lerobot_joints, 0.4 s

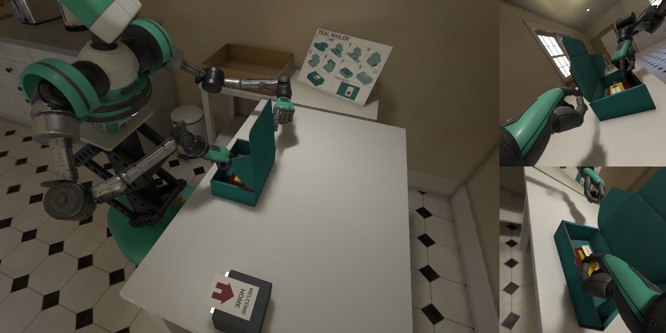R joints 50 44 -53 121 47 -67 18, 464 -51 807, 2 1 -100, 71 70 2, 0, tips 33 78 94, 29 110 121, 5 40 64, -10 38 59, -22 37 55. L joints 50 32 -14 63 104 -83 -71, 598 213 843, 5 -56 -82, -31 78 -55, 0, tips 33 -78 95, 27 -110 121, 5 -40 64, -10 -37 59, -22 -38 55. Torso joints 188. Base. Camera 795 -658 1476, -24 68 -69, 94 34 1
{"right_j1.pos": 50.3, "right_j2.pos": 44.5, "right_j3.pos": -53.3, "right_j4.pos": 121.4, "right_j5.pos": 47.4, "right_j6.pos": -67.2, "right_j7.pos": 17.8, "right_grip.pos": 0, "right_thumb_x.pos": 32.6, "right_thumb_y.pos": 77.5, "right_thumb_z.pos": 94.3, "right_index_x.pos": 28.9, "right_index_y.pos": 110.2, "right_index_z.pos": 121.4, "right_middle_x.pos": 5.2, "right_middle_y.pos": 40.2, "right_middle_z.pos": 63.6, "right_ring_x.pos": -9.9, "right_ring_y.pos": 37.5, "right_ring_z.pos": 59.0, "right_little_x.pos": -21.7, "right_little_y.pos": 37.0, "right_little_z.pos": 54.7, "left_j1.pos": 49.6, "left_j2.pos": 32.3, "left_j3.pos": -13.9, "left_j4.pos": 62.9, "left_j5.pos": 103.7, "left_j6.pos": -83.1, "left_j7.pos": -70.6, "left_grip.pos": 0, "left_thumb_x.pos": 32.7, "left_thumb_y.pos": -78.1, "left_thumb_z.pos": 94.6, "left_index_x.pos": 27.4, "left_index_y.pos": -109.8, "left_index_z.pos": 121.2, "left_middle_x.pos": 5.2, "left_middle_y.pos": -40.2, "left_middle_z.pos": 63.9, "left_ring_x.pos": -10.1, "left_ring_y.pos": -37.2, "left_ring_z.pos": 58.5, "left_little_x.pos": -22.3, "left_little_y.pos": -37.7, "left_little_z.pos": 54.7, "t1.pos": 187.5, "forward.pos": 0.0, "left.pos": 0.0, "turn_left.pos": 0.0}

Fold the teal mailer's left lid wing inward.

{"right_j1.pos": 50.2, "right_j2.pos": 44.4, "right_j3.pos": -53.8, "right_j4.pos": 120.9, "right_j5.pos": 47.1, "right_j6.pos": -67.3, "right_j7.pos": 17.6, "right_grip.pos": 0, "right_thumb_x.pos": 32.7, "right_thumb_y.pos": 71.6, "right_thumb_z.pos": 100.9, "right_index_x.pos": 28.1, "right_index_y.pos": 111.0, "right_index_z.pos": 121.4, "right_middle_x.pos": 5.2, "right_middle_y.pos": 39.7, "right_middle_z.pos": 63.9, "right_ring_x.pos": -10.3, "right_ring_y.pos": 38.0, "right_ring_z.pos": 58.6, "right_little_x.pos": -21.5, "right_little_y.pos": 37.0, "right_little_z.pos": 54.6, "left_j1.pos": 32.7, "left_j2.pos": 34.8, "left_j3.pos": -8.7, "left_j4.pos": 87.4, "left_j5.pos": 100.3, "left_j6.pos": -67.8, "left_j7.pos": -65.9, "left_grip.pos": 0, "left_thumb_x.pos": 32.7, "left_thumb_y.pos": -77.5, "left_thumb_z.pos": 94.4, "left_index_x.pos": 29.1, "left_index_y.pos": -109.8, "left_index_z.pos": 121.2, "left_middle_x.pos": 5.2, "left_middle_y.pos": -39.7, "left_middle_z.pos": 64.2, "left_ring_x.pos": -10.2, "left_ring_y.pos": -37.2, "left_ring_z.pos": 58.4, "left_little_x.pos": -22.1, "left_little_y.pos": -37.8, "left_little_z.pos": 54.7, "t1.pos": 187.2, "forward.pos": 0.1, "left.pos": 0.0, "turn_left.pos": 0.0}
